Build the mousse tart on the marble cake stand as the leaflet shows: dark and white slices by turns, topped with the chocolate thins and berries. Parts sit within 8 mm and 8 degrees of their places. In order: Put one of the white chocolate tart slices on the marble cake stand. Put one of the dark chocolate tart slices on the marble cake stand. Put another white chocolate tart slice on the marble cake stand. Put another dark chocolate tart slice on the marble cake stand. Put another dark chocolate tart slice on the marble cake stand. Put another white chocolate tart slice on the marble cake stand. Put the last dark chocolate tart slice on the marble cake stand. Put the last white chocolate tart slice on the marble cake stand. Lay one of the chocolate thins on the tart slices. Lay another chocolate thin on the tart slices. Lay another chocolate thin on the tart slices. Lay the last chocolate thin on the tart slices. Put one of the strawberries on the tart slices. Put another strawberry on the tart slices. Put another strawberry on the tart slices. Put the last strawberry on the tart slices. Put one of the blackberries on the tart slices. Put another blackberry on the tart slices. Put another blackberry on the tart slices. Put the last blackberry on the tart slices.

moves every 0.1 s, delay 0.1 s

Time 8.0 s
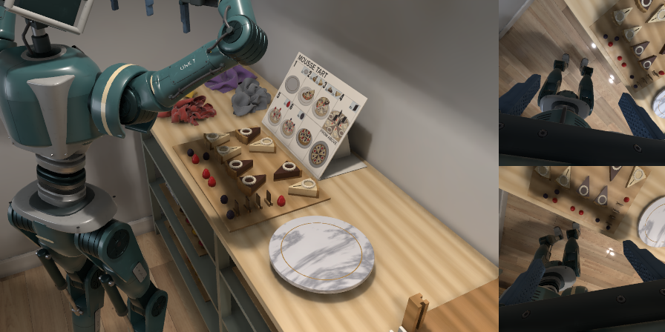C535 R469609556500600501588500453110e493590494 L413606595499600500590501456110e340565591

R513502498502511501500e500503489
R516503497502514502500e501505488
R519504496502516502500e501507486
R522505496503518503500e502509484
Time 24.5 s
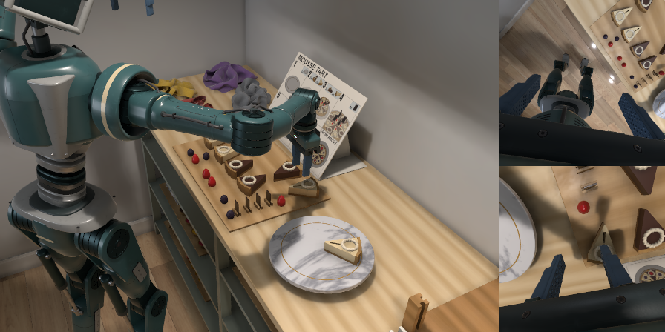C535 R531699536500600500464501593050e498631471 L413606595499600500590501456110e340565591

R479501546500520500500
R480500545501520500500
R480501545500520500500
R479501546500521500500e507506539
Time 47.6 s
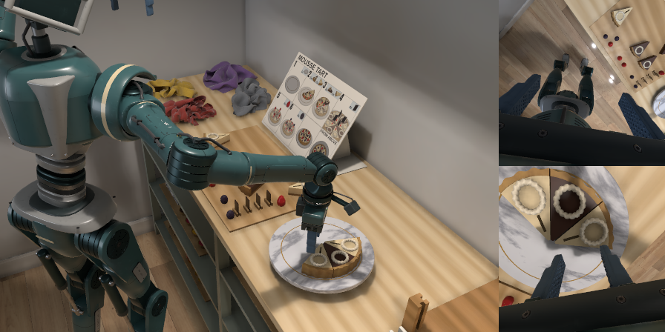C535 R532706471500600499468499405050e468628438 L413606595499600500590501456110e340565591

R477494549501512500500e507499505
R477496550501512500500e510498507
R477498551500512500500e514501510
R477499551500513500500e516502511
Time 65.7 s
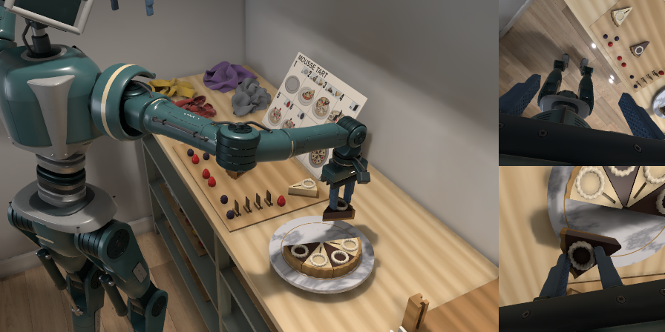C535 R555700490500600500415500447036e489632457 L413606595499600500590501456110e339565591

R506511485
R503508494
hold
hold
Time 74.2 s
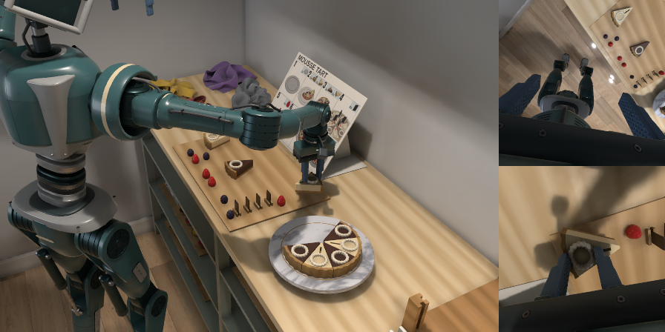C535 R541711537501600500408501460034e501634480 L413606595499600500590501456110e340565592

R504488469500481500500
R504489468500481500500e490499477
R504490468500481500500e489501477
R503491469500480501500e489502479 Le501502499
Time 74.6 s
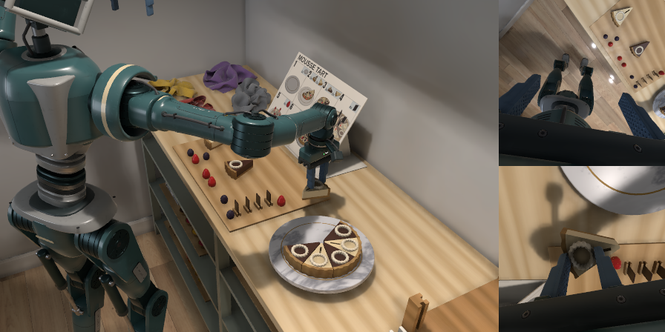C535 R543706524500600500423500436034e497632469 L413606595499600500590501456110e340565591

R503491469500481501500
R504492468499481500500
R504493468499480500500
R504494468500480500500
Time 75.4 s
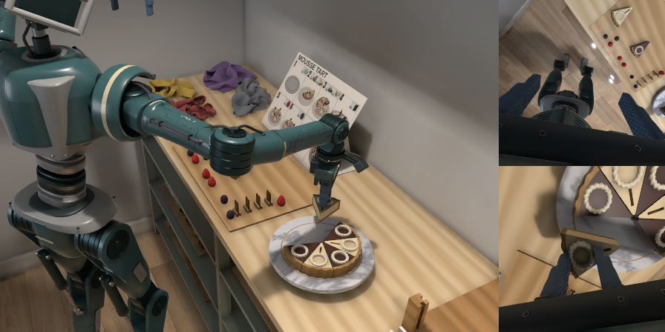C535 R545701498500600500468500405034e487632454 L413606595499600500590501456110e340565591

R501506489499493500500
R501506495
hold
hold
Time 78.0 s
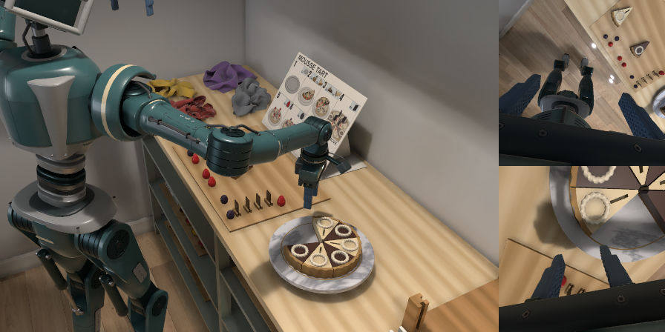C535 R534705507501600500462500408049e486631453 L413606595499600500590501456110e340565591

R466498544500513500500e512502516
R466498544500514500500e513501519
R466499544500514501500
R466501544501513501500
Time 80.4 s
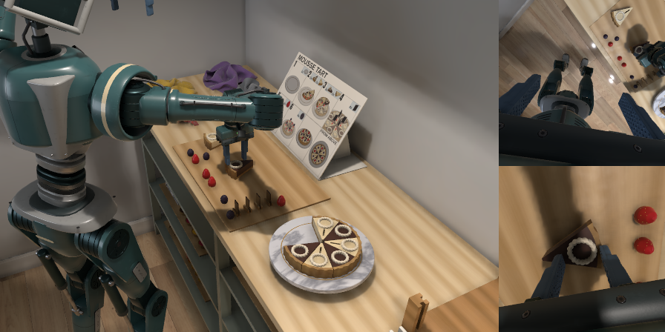C535 R484720574500600499412500452049e505638508 L413606595499600500590501456110e340565591

R500504500
hold
hold
R500500500500500500497
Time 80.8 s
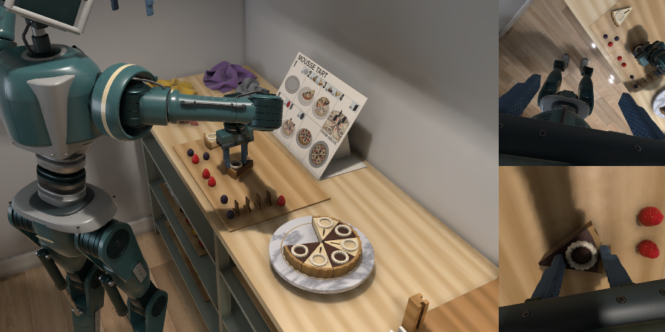C535 R484722574500600499412500452049e505639508 L413606595499600500590501456110e339565591

R500500500500500500496
hold
R500500500500500500497
hold
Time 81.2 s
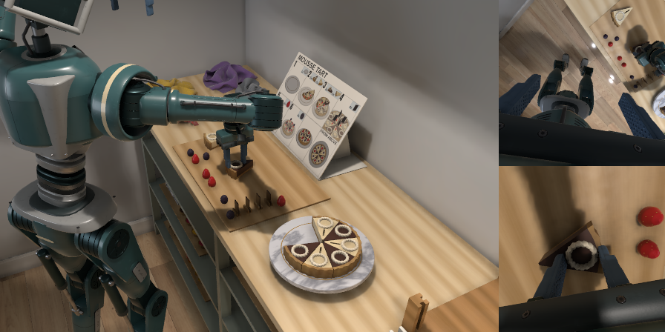C535 R484722574500600499412500452042e505639508 L413606595499600500590501456110e340565591

R500500500500500500497
hold
hold
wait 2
R500500500500500500497
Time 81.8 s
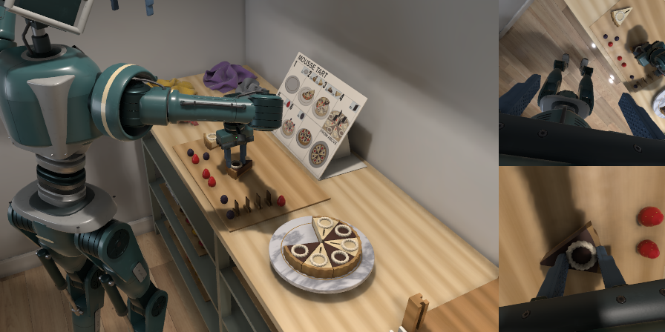C535 R484722574500600500412500452040e505639508 L413606595499600500590501456110e340565591

R500500500500500500496
R500500500500500500509
R500500500500500500497
R500500500500500500496
R500500500500500500509
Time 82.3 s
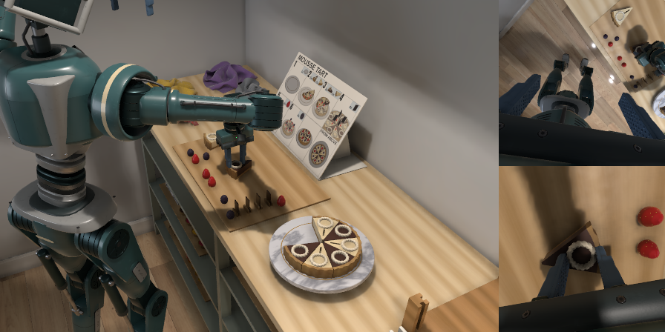C535 R484722574500600499412500452039e505639508 L413606595499600500590501456110e340565591

R500500500500500500497
hold
hold
R500500500500500500496
R500500500500500500509
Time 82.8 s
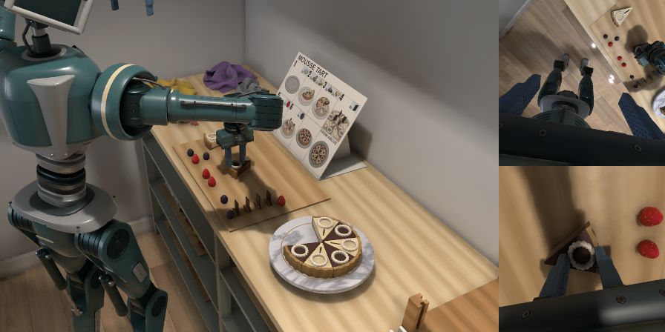C535 R484722574500600499412500452035e505639508 L413606595499600500590501456110e340565591

R500500500500500500497
R500500500500500500509
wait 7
R501491499
R503482496500502500500
R509475486501508500500
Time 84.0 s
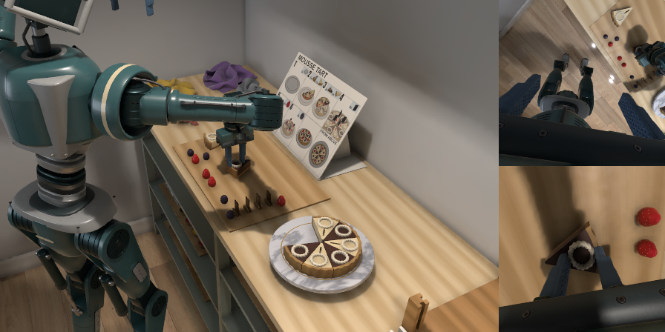C535 R484720574500600500412500452035e505639508 L413606595499600500590501456110e339565591

R515474475500514500500
R520477467500517500500
R521482465500518500500
R522487464500519500500
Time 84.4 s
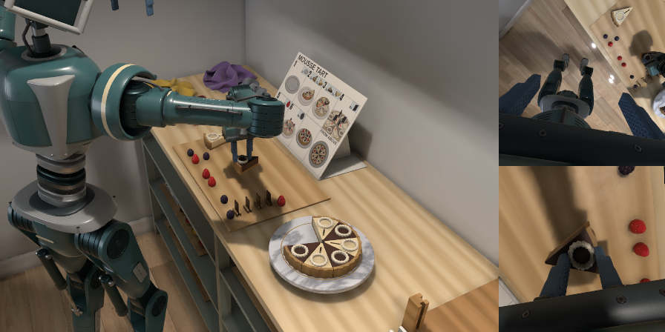C535 R491710563500600500405500470035e505635495 L413606595499600500590501456110e340565591

R522489464499520500500
R521490465499519500500
R522491464500519500500
R522492464500519500500
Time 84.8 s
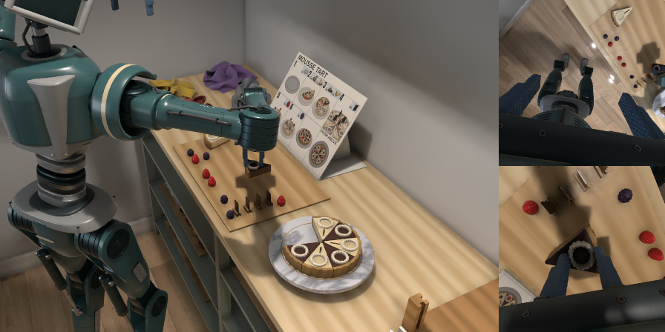C535 R500705546500600500400500501035e499633473 L413606595499600500590501456110e340565591

R521492464500520500500
R521493464499520500500e483500469
R521494464499519500500e483501471
R522494465500519499500e483501473
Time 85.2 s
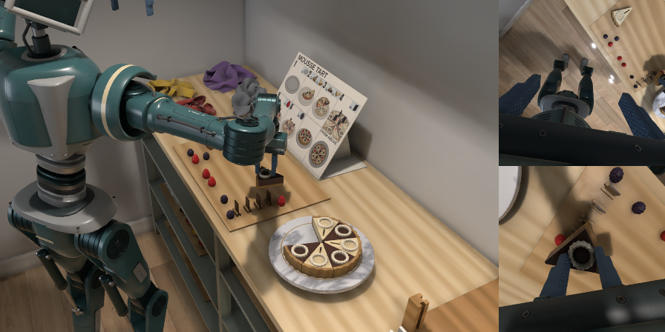C535 R508703533500600500404500526035e493632463 L413606595499600500590501456110e340565591

R522493465500519499500e483499476
R521494464500519500500e483499478
R521495464500519500500e483500481
R521496464499519500500e483501484
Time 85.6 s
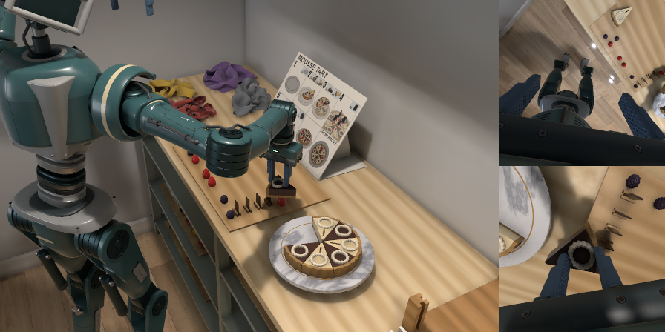C535 R516700518500600500415500552035e485632452 L413605595499600500590501456110e340565591

R521497465499519500500e486501486
R521497465500519499500e487500487
R521498465500519499500e488499489
R519500468500517500500e490501492
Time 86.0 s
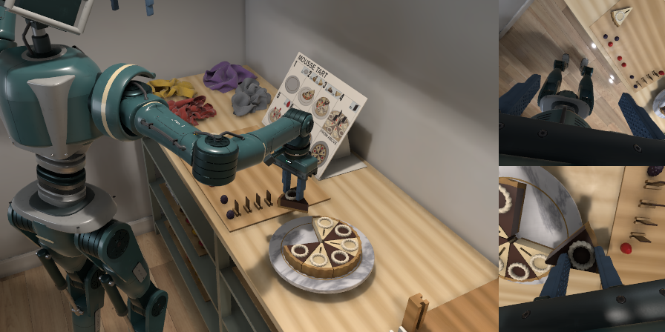C535 R525699503500600500432500574035e479632446 L413606595499600500590501456110e339565591

R517503472500515500500
R511508481500510500500
R506511489499506499500
R503508496
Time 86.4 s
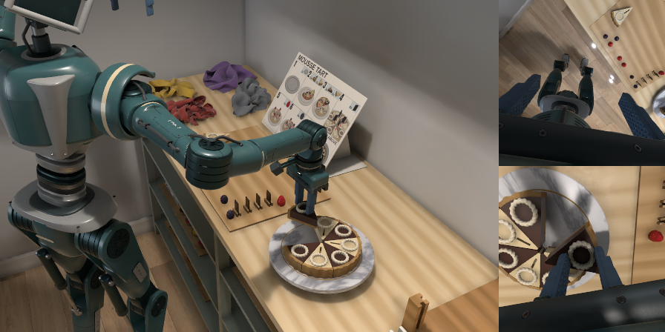C535 R531702492500600500447499585035e476632444 L413606595499600500590501456110e339565591

R501503499
R500500500500500500500
hold
R500500500
R501504501
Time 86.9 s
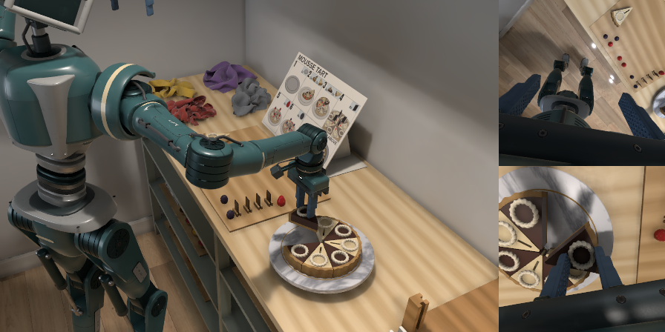C535 R531703492500600500448500586035e476632444 L413606595499600500590501456110e339565591

R502510501
R502516501
R501519500
R501517499e503504503
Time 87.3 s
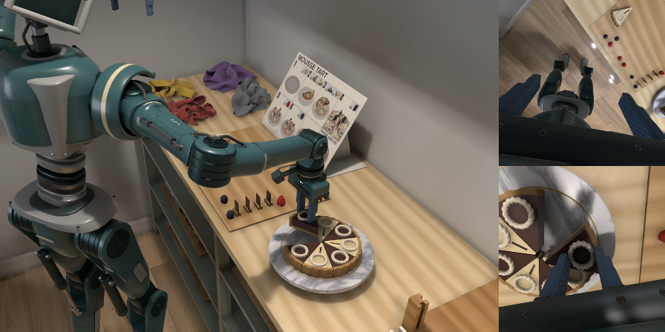C535 R532708492500600500448500586035e477632445 L413606595499600500590501456110e339565591

R501514498
R501510498
R501507498500500500515
hold
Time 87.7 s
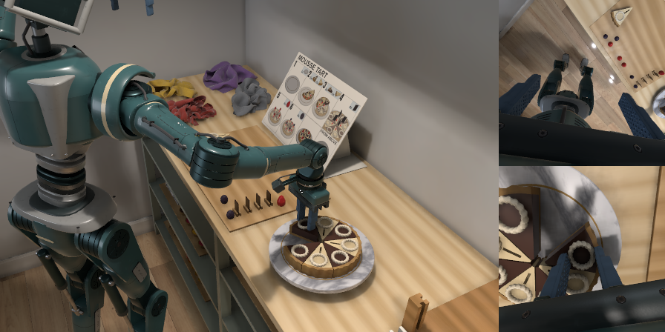C535 R532714491500600500448500586035e478633446 L413606595499600500590501456110e339565591

hold
hold
hold
hold
R499492501
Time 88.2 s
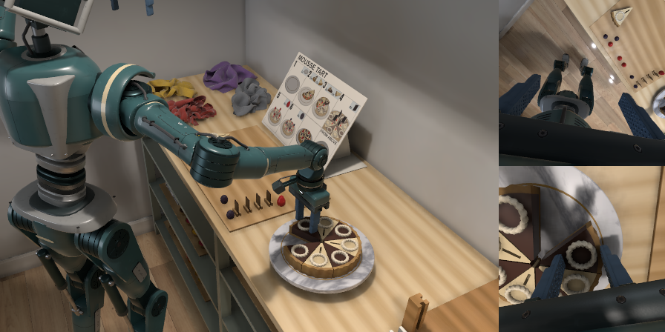C535 R532714491500600500448500586050e478633446 L413606595499600500590501456110e340565591

R497483504500499500500
R491479515500495500500
R485479527500491500500e502500502
R479483538500488500500e508500507
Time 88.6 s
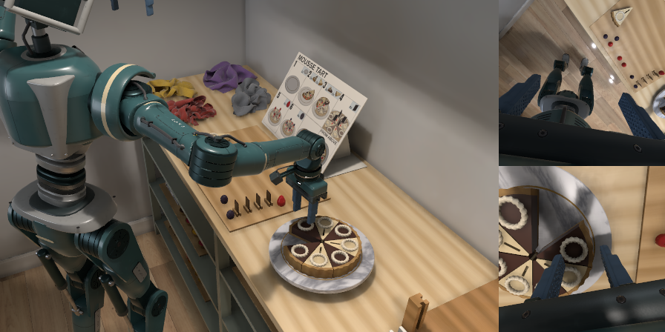C535 R530708495500600500444500583050e478632445 L413606595499600500590501456110e340565591

R475488545500486501500e512500511
R473493547500485501500e516501516
R474494547500485500500e519500520
R473496548500485500500e521499524
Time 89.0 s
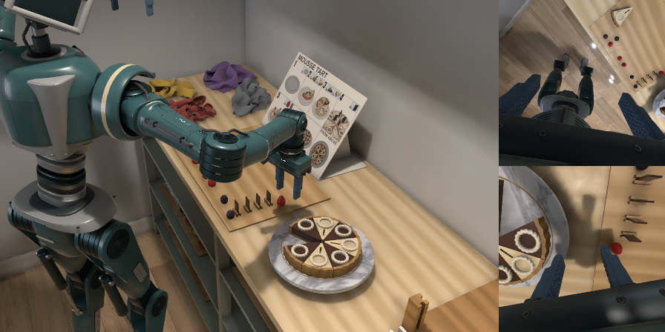C535 R520703514500600500429500570050e482633449 L413606595499600500590501456110e340565591

R473497548500485501500e522501528
R473498549500485501500
R473498548500486500500
R472499547500485500500
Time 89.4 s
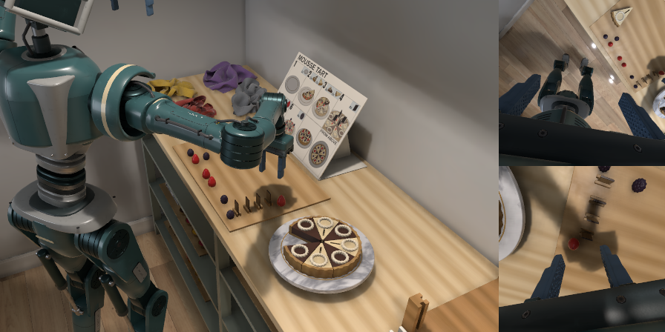C535 R509701534500600499415501553050e492633461 L413606595499600500590501456110e340565591

R472499548501485501500
R472500548501485501500
R473501547501485500500
R473501547500485500500
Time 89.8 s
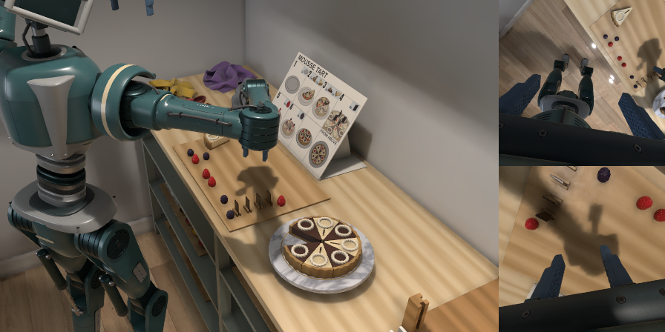C535 R498701554500600500406500533050e501633478 L413606595499600500590501456110e340565591

R473501548500485500500e509498554 Le500500501
R472501549500485501500e505498556
R473502547501485500500e501498553
R472503547501485500500
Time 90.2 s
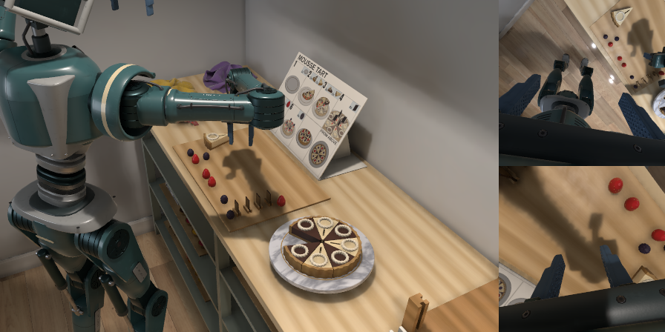C535 R487701574500600499401500512050e505632500 L413606595499600500590501456110e340565591

R472503547501485500500
R472504547500485501500
R472505548500485501500
R473507548501485500500
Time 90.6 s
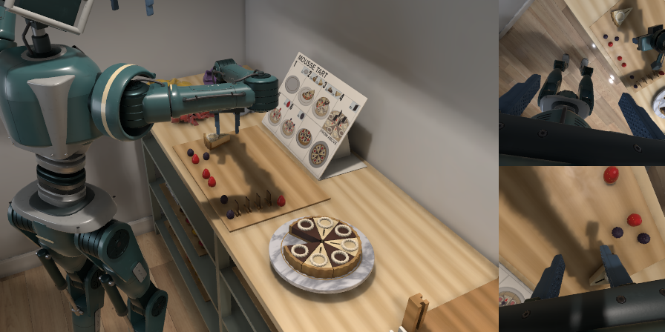C535 R476703594500600499400500490050e503633523 L413606595499600500590501456110e340565591

R474509545501486500500
R476513541501487500500
R479516535501489500500
R487519522500493500500
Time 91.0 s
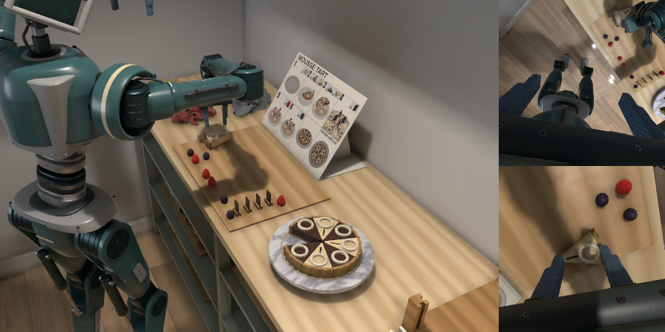C535 R466707613500600499404500470050e495636544 L413606595499600500590501456110e340565591

R494518511500497500500
R499512503501499500500
hold
hold
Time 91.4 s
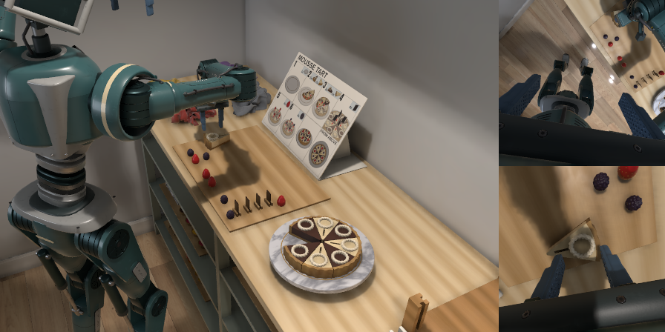C535 R464713618500600500406500466050e490640550 L413606595499600500590501456110e340565591

hold
R500506501500499500500
R500513501500498500500
R500518501
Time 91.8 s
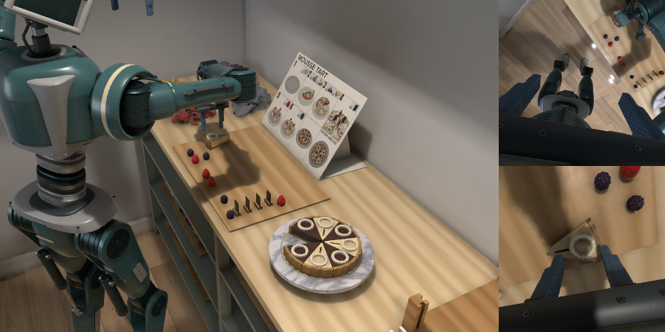C535 R464715618500600500406500465050e490641550 L413606595499600500590501456110e340565592

R500517500500499500500
R500514500
R500509500
R500504500
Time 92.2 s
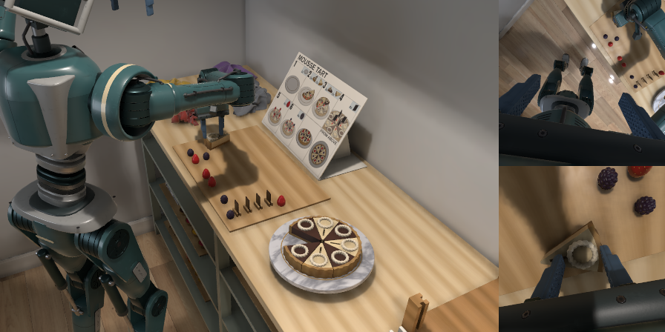C535 R464721618500600500407500464050e489644551 L413606595499600500590501456110e340565592

R500502500
hold
R500500500500500500497
R500500500500500500496
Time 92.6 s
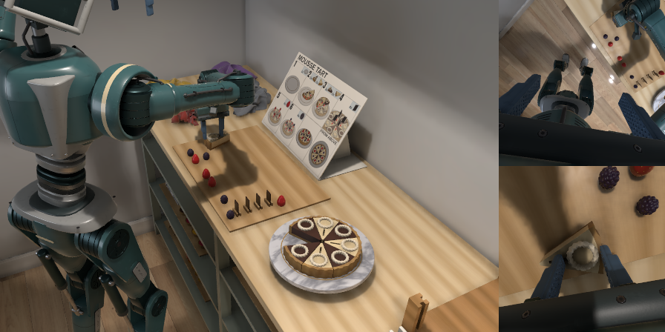C535 R464722618500600500407500464050e489645551 L413606595499600500590501456110e340565592

hold
R500500500500500500497
hold
R500500500500500500497
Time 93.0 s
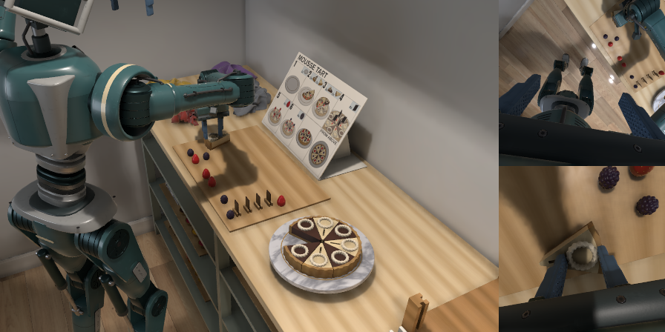C535 R464722618500600500407500464043e489645551 L413606595499600500590501456110e340565592

hold
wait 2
R500500500500500500497
R500500500500500500496
R500500500500500500509
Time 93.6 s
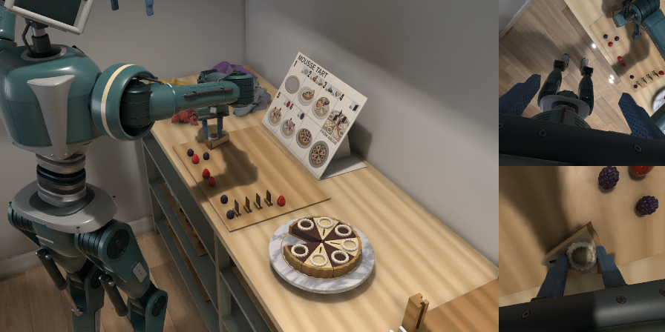C535 R464722618500600500407500463039e489645551 L413606595499600500590501456110e340565592

R500500500500500500497
R500500500500500500509
hold
R500500500500500500497
R500500500500500500509
hold
R500500500500500500497
R500500500500500500509
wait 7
R501491499
R503481496500501500500e506486496
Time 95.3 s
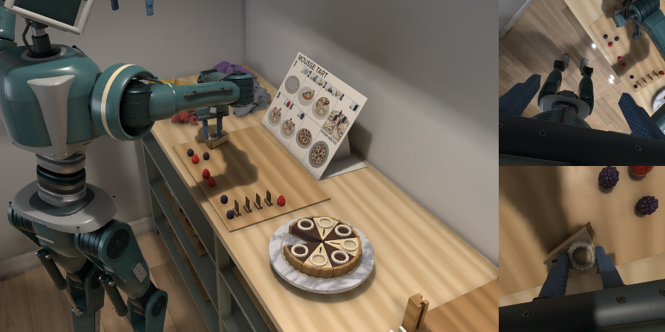C535 R464722618500600500407500463037e489645551 L413606595499600500590501456110e340565592

R508473485500502500500
R513471471500504500500
R518474460500505500500
R522479453500506500500
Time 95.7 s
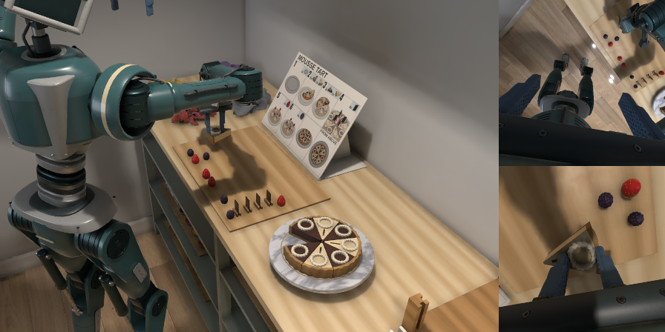C535 R467711609500600501405501467037e494638545 L413606595499600500590501456110e340565591

R524485450499506500500
R524487449499507500500
R524489449499507500500
R525490448500507500500
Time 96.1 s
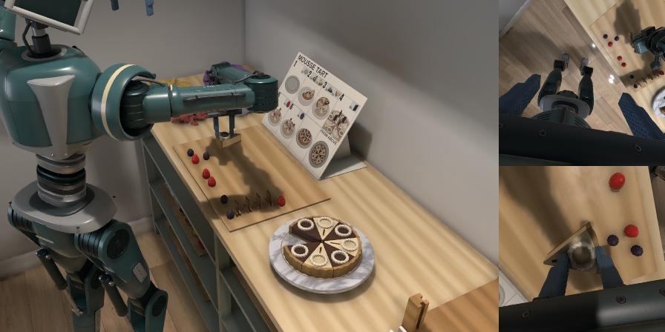C535 R476705589500600500403500476037e503634524 L413606595499600500590501456110e340565592

R525491447499506500500
R524492448499506500500
R524493449499507500500
R524493449500507500500
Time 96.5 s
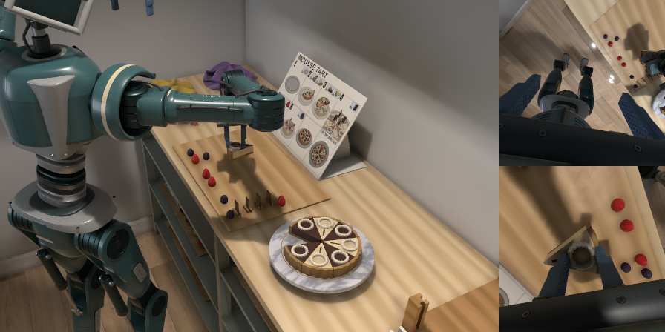C535 R485701567500600500401500485037e505633499 L413606595499600500590501456110e340565592

R525494447500507500500
R524494447499506500500
R524495447499506500500
R523495449499506500500
